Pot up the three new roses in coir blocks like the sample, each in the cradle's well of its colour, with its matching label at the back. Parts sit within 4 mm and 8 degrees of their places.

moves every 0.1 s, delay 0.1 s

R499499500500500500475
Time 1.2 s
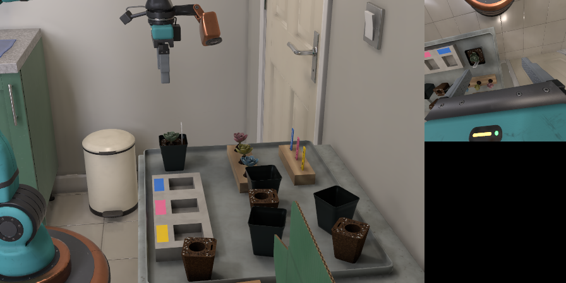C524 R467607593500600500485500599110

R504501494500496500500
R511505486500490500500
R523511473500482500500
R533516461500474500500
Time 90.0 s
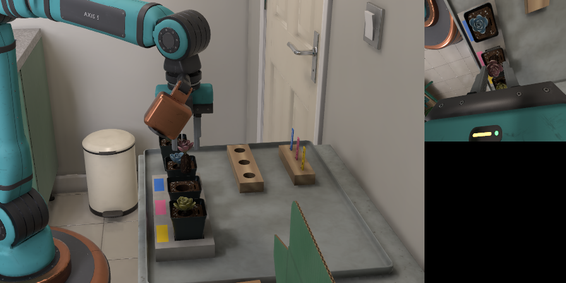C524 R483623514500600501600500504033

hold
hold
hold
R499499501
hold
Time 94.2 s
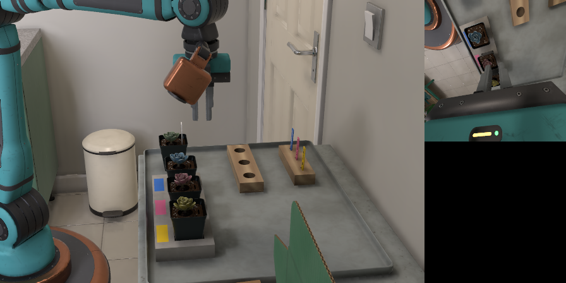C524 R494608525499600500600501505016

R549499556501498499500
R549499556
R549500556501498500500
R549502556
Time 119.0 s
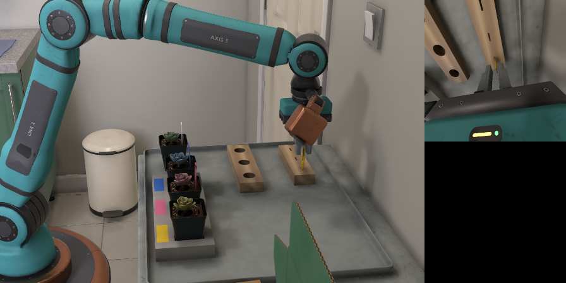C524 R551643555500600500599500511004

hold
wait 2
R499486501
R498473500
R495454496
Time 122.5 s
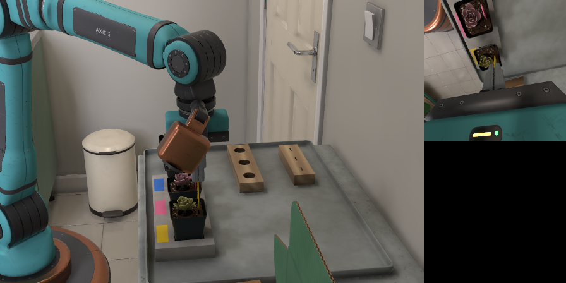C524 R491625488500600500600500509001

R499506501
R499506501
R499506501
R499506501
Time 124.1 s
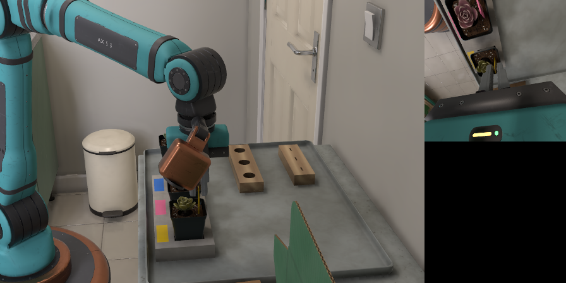C524 R491633488500600500600500509016

hold
hold
hold
R498488501
R498475501
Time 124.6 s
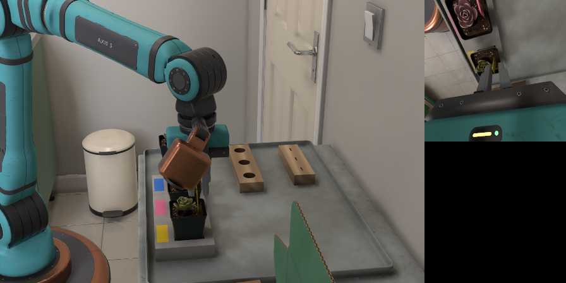C524 R491633488500600500600500509016

R497457502
R496446504
R491443508
R484446513
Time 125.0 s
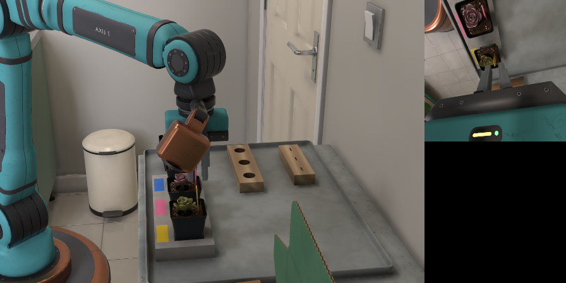C524 R490622488500600500600500509016

R474454520
R467462526
R467474526
R472484522
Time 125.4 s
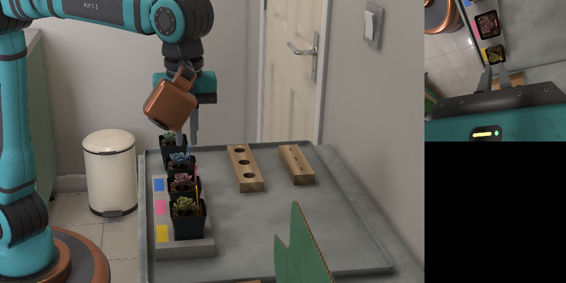C524 R484607493500600500600500509016

R482492514
hold
hold
hold
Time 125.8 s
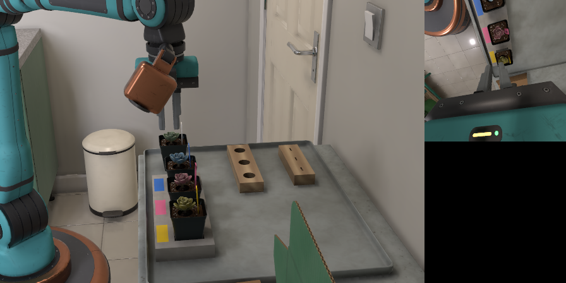C524 R477603499500600500600500509016

hold
hold
hold
R499499501
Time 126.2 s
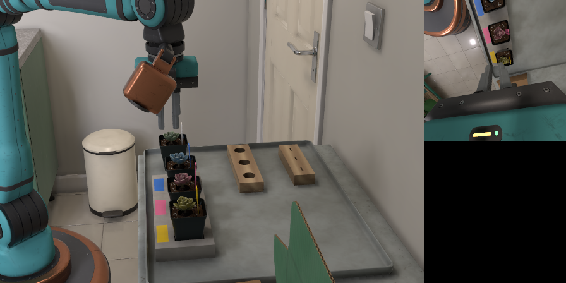C524 R477603499500600500600500509016

hold
hold
hold
hold
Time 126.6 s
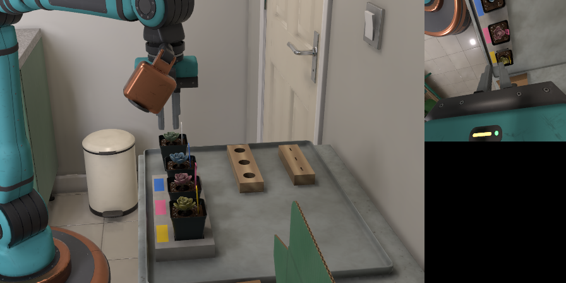C524 R477603499500600500600500509016

done
